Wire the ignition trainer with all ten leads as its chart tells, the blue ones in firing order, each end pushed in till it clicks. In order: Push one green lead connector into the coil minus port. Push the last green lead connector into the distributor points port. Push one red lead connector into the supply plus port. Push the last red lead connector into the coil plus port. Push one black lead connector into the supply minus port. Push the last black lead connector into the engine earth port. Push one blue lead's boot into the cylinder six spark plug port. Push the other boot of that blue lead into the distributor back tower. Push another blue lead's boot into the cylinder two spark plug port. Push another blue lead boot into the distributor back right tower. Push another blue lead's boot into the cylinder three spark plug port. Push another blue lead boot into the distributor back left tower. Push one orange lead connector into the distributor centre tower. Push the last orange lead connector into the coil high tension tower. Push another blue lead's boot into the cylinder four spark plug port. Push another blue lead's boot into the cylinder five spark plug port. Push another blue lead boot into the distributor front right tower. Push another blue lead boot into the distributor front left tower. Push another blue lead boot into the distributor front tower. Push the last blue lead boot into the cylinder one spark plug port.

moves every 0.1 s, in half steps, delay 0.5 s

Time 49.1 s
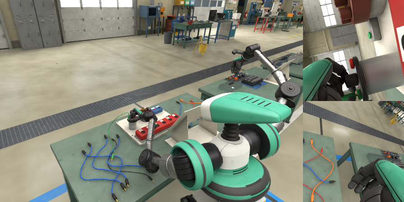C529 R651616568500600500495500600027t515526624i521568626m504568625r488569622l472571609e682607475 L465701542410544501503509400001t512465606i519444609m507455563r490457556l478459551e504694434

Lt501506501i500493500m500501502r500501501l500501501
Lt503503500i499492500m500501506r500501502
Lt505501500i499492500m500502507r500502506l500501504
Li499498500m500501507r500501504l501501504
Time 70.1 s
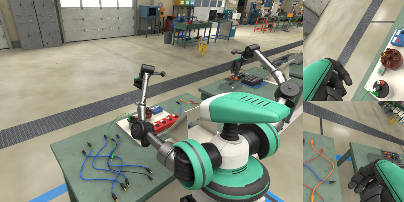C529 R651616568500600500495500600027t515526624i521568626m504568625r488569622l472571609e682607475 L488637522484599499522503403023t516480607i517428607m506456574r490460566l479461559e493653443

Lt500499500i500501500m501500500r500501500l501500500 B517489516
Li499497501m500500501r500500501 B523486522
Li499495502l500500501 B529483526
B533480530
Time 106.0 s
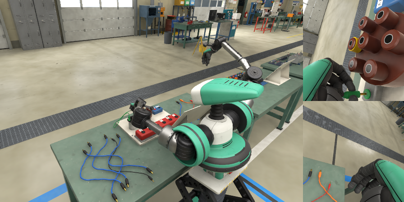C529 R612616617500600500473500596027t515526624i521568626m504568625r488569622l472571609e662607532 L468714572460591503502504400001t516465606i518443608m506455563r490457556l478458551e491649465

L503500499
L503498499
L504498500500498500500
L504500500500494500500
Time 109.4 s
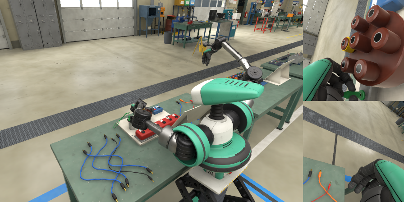C529 R612616616500600500473500596027t515526624i521568626m504568625r488569622l472571609e662607532 L469717572459591503501504400001t516465606i519443609m506455563r490457556l478458551e491651466

L499520497e503502504
hold
hold
L499512497
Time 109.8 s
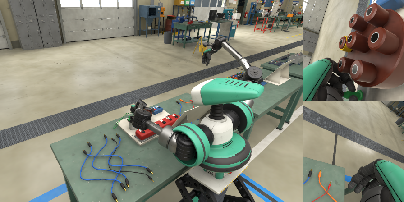C529 R612616617500600500473500596027t515526624i521568626m504568625r488569622l472571609e662607532 L469718572459591502503504400001t516465606i519443608m506455563r490457556l478458551e491652466

L499502497t503488494i502512493m500501501r500501501
L508482497t502496499i500503497m500501505r500502503l501502503
L520454496t501504500i498494498m500503508r500501505l500501505
L527416495t501507501i497492498m500500507r500502508l501502507
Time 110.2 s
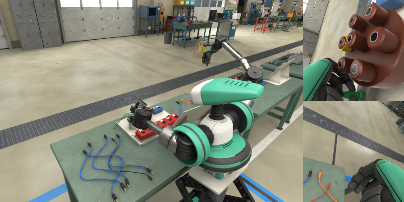C529 R612616616500600500473500596027t515526624i521568626m504568625r488569622l472571609e662607532 L469718572459591503503504400001t516465606i519443608m506455563r490457556l478458551e492651466

L522394491i498491501m500500507e492442483
L513392486498496495500t500504500m500499504r500501504l501501503e495442482
L497396479496488489500r500500502e494450480
L480406466497482483500l500500501e487458472
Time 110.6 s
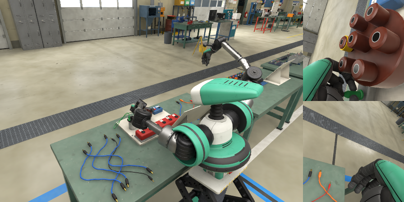C529 R611617617500600500473500596027t515526624i521568626m504568625r488569622l472571609e662607532 L470716572460592502503503400000t517464606i520444608m506456566r490458558l478460553e491648465

L468416452497478479500
L459432432498476477500
L454446419498474477500
Re500498500 L454462410499476479500e463480423
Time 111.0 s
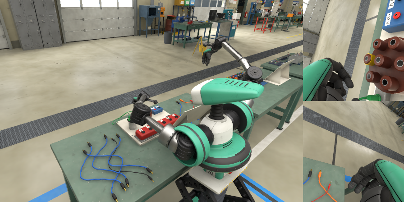C529 R612616617500600500473500596027t515526624i521568626m504568625r488569622l472571609e662607532 L474694570462592501505503400010t518471607i517435608m506456574r490460565l479461559e489637461

L458468405500478482500
L464472399501478483500
L467474396501480485500
L472474394501482487500
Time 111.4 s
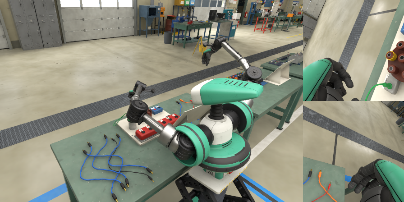C529 R611616617500600500473500596027t515526624i521568626m504568625r488569622l472571609e662607532 L468678558476597495522500402011t518471606i517435608m506456574r490460566l479461560e483631450

L476474391501482489500e485502400
L479476390502480490500e492504399
L483478390502480492500e498512402
L489478391502478492500e504516402
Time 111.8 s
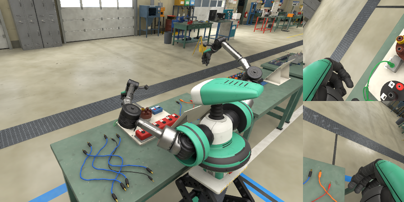C529 R611616617500600500473500596027t515526624i521568626m504568625r488569622l472571609e662607532 L461672537491599494537498407011t518471606i517435608m506456574r490460566l479461560e475629431

L494478391503478495500
L498476391503476499500
L501478394502474501500
L504480407499474502500
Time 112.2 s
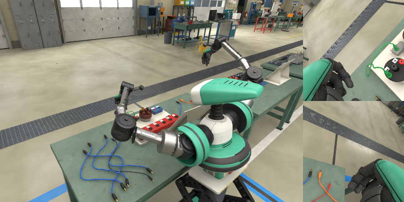C529 R611616617500600500473500596027t515526624i521568626m504568625r488569622l472571609e662607532 L457667514499600496550497413011t518471606i517435608m506456574r490460566l479461560e473630409

L505484425499478502500
L504488449499486502500
L502494468
L501498485
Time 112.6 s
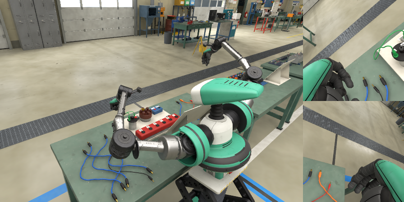C529 R611616617500600500473500596027t515526624i521568626m504568625r488569622l472571609e662607532 L456662492502600499563498423011t518471606i517435608m506456574r490460566l479461560e476636389

hold
hold
hold
L500500500500498500500 B500495500
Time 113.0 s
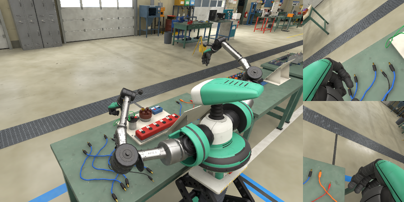C529 R611616617500600500473500596027t515526624i521568626m504568625r488569622l472571609e662607532 L458659478501600500573500432011t518471606i517435608m506456574r490460566l479461560e479641381

B500486500
L504498502 B500477500
B500468500
B500459501
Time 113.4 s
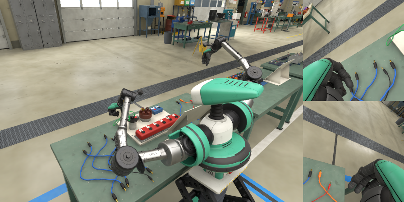C529 R611616617500600500473500596027t515526624i521568626m504568625r488569622l472571609e662607532 L458659477501600500573499432011t518471606i517435608m506456574r490460566l479461560e479641380

B499453501
B499448501
B500444501
B500442501
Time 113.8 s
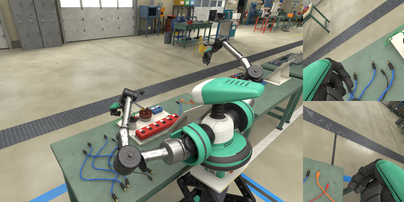C529 R616616621500600500473500596027t515526624i521568626m504568625r488569622l472571609e669607538 L463659480501600500573499432011t518471606i517435608m506456574r490460566l479461560e486641386

B499442500
B499443501
B500446501
B500452501
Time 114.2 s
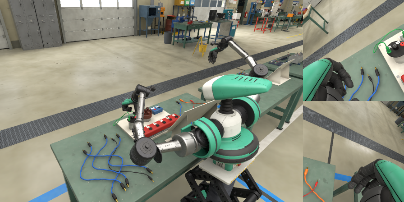C529 R633616634500600500472500596027t515526624i521568626m504568625r488569622l472571609e686607552 L479659493501600500574499432011t518471606i517435608m506456574r490460566l479461560e503641399

B500458500
B500466500
B500475500
B500484500
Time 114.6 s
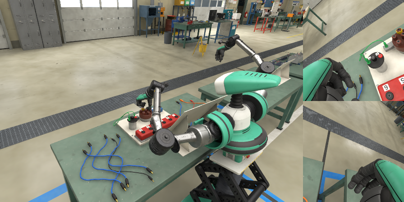C529 R652616650500600500472500596027t515526624i521568626m504568625r488569622l472571609e705607567 L499659509501600500574499433011t518471606i517435608m506456574r490460566l479461560e522641414

hold
hold
hold
hold
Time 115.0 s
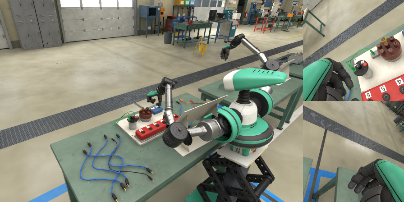C529 R665617661500600500472500596027t515526624i521568626m504568625r488569622l472571609e716607577 L512658519500600499574499433011t518471606i517435608m506456574r490460566l479461560e534641424

hold
hold
R500506500 L500504500
R496518500e497520505 L497518501e495528506
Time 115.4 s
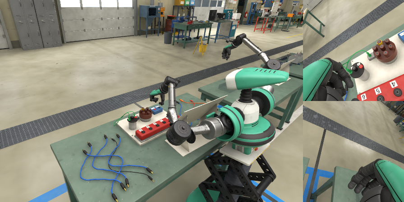C529 R666616662500600500472500596027t515526624i521568626m504568625r488569622l472571609e718607578 L514659521501600500574499433011t518471606i517435608m506456574r490460566l479461560e535641425

R496534503498500499500e496538509 L497536501e488552512
R497550505e499554513 L496552503498500499500e488566512
R497554505e506558511 L497554505498500499500e489564508
R499554502e504558511 L500554500e492562507
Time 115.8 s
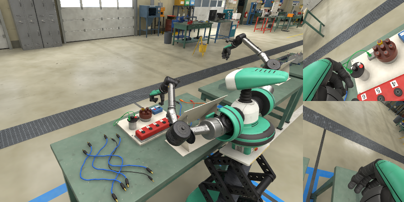C529 R667616662500600500472500596027t515526624i521568626m504568625r488569622l472571609e718607578 L514659521501600500574499433011t518471606i517435608m506456574r490460566l479461560e535642425

R500544500e499554511 L501544498e493558506
R501538498e498552510 L501538498e492556507
R498542499e498554510 L500542500e492556507
R500546500e497558512 L500546500e492558507
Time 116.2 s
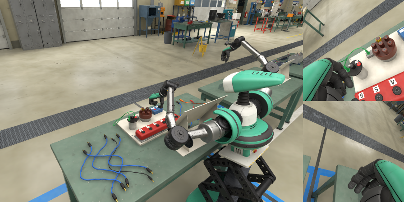C529 R666625663500600499472501596027t515526624i521568626m504568625r488569622l472571609e718618580 L513667521501600499574499433011t518471606i517435608m506456574r490460566l479461560e533654427

R500542500e497558512 L500542500e492558507
R501538498e497556512 L501540498e492558507
R502536496e498554510 L501536498e492554507
R504530495e497552507 L502532496e492552507
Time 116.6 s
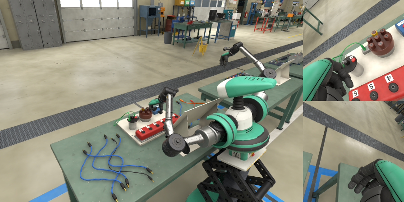C529 R666635663500600499472501596027t515526624i521568626m504568625r488569622l472571609e718630582 L513678521501600499574498433011t518471606i517435608m506456574r490460566l479461560e532666428

R505518494500500500500e490546506 L502520496502500501500e490552513
R504508500500500500500 L502508501e490536511
R503496499 L502498501
L501492498
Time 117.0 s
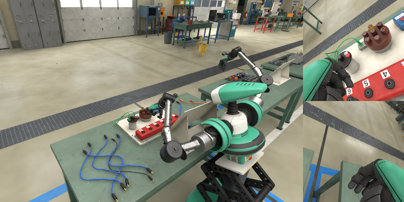C529 R665645663500600499472501596027t515526624i521568626m504568625r488569622l472571609e718642584 L513687521501600499574499433011t518471606i517435608m506456574r490460566l479461560e530679429

hold
R500504500
hold
hold
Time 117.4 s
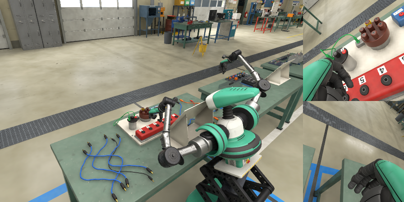C529 R666648662500600499472501596027t515526624i521568626m504568625r488569622l472571609e717649585 L513691521501600500574499433011t518471606i517435608m506456574r490460566l479461560e528686431

Rt500497501i500504501m500498499r500499500
Rt500487502i499515502m500487489r500492497l501496499
Rt499474502i496527501m501478472r502474478l504482492
Rt500468499i495531498m502478461r502473461l507470475 L500502500
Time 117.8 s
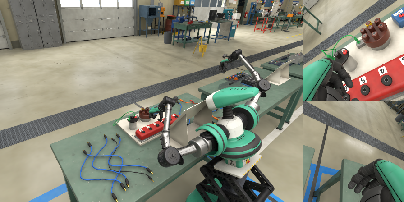C529 R667647662500600500472500596027t515526624i521568626m504568625r488569622l472571609e717648585 L514690520501600500574499433011t518471606i517435608m506456574r490460566l479461560e528686431

Rt500475497i495522496m502491465r504481455l505473459
Rm501498481r502495470l504487464
Rm500499492r500500486l501498479
Rm500499495r500500495
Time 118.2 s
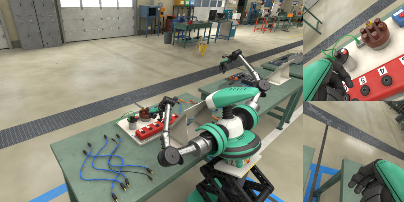C529 R666648662500600500472500596035t515518626i520578627m504559619r487564620l473568608e717648585 L514690521501600500574499433011t518471606i517435608m506456574r490460566l479461560e528686431

Rt500505501i500499500r499501495l500501495
R495506497497494496500t500511501i500493501
R490512493492488489500t500514500i500489501
R480526486484480486500t500512496i500485497
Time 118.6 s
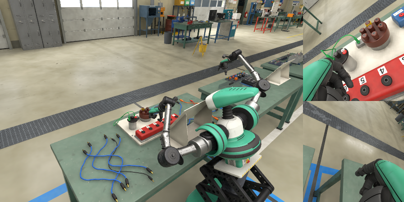C529 R666648662500600500472500596071t515489623i515605624m506544579r491539572l479538566e717648585 L514690521501600500574499433011t518471606i517435608m506456574r490460566l479461560e529686431

R471542477476472484500t500511491i500486491
R469552468473466487500t501513483i501487484
R470554461472462493500t501510486i501489486
R475554459472460498500t501511491i501490492
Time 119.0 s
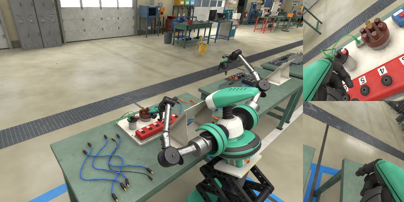C529 R666649661502600498469502595061t515496624i515600625m506543575r490540566l479539560e716648586 L514690521501600500574499433011t518471606i517435608m506456574r490460566l479461560e529686431

R480552458473458501500t501510497i501489498
R485552457476458504500t501511499
R488552455477458507500i501495500
R492550452478456509500t499499500i500498499
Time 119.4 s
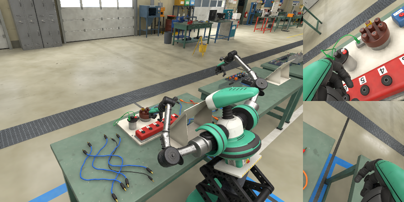C529 R660657655514598483451522584034t516513612i516580613m506543575r490540566l479539560e713648589 L513690521501600500574499433011t518471606i517435608m506456574r490460566l479461560e529686431

R494548451477456511500t500500499i501493497m500500498r500500499l500500499
R497548450479456512500t500498500i500498500m500501500r500500501l501500500
R498550448481456513500t501503500r500500501l501500500
R501550445482456514500t501505499i501496499m500501500r500500499
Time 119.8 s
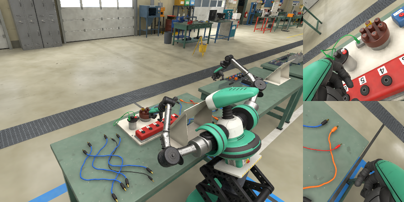C529 R656669646521593471428535560016t517525606i517569608m506543575r490540566l479539560e715655592 L513690521501600500574499433011t518471606i517435608m506456574r490460566l479461560e529686431

R504550444482456514500t500501500i500501500m500500501r501500500
R506550441484456515500t500501500i500501500r501500500
R507550439484458515500t500499501r500500501
R509552438484458515500
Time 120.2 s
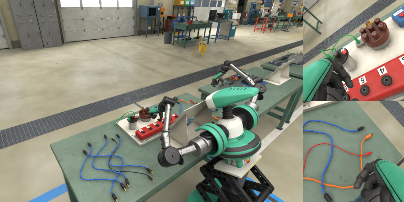C529 R655679635524590464410535527014t517526606i518565607m506544574r490540566l479539559e719663593 L513690521501600500574499433011t518471606i517435608m506456574r490460566l479461560e529686431

R511554434486458516500m500500499
R512556433486460516500
R515558432486460516500
R516562433486462516500
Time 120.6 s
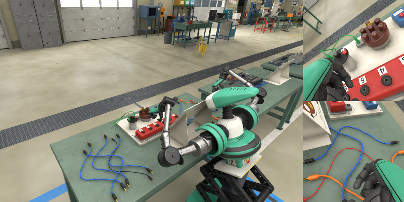C529 R656690623527588462404526492011t517528606i518565607m506544575r491540566l479539559e724674593 L513690521501600500574499433011t518471606i517435608m506456574r490460566l479461560e529686431

R515566434487464514500
R512568446490472511500
R511566459492482507500
R508554473496490505500e509534482
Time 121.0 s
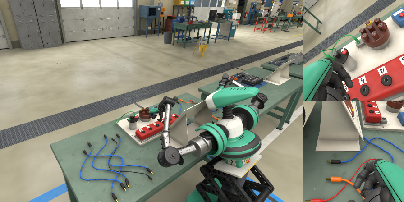C529 R658702609529588462409513461012t517528607i518566607m506544574r490540566l479539559e728686592 L513690521501600500574499433011t518471606i517435608m506456574r490460566l479461560e529686431

R504538486
R501520494
hold
hold
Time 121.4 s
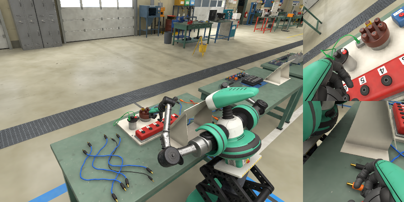C529 R661714597530587462419502441012t517528607i518566607m506544574r490540566l479539559e731697589 L513690521501600500574499433011t518471606i517435608m506456574r490460566l479461560e529686431

R499500502
R502500501t500498500i500502501
R513502506499500497500
R526506515496500494500
